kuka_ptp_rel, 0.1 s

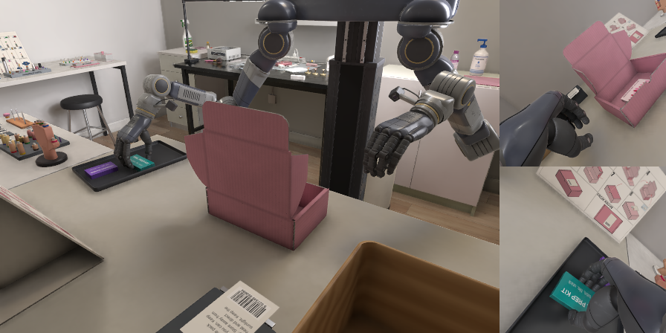R joints 72 37 -43 89 35 -79 -12, 485 -471 799, 0 0 -100, 99 -16 0, 45, tips 16 16 124, 21 76 126, 4 76 125, -12 75 121, -27 73 109. L joints 94 38 -82 129 57 -63 -9, 437 204 914, 38 -19 -91, -80 42 -42, 15, tips 15 -32 125, 21 -62 126, 4 -62 125, -12 -63 121, -28 -65 109. Torso joints 492. Base. Camera 1107 312 1242, -76 -47 -45, -52 86 -2

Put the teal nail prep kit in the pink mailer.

R: GRIP(30.4)
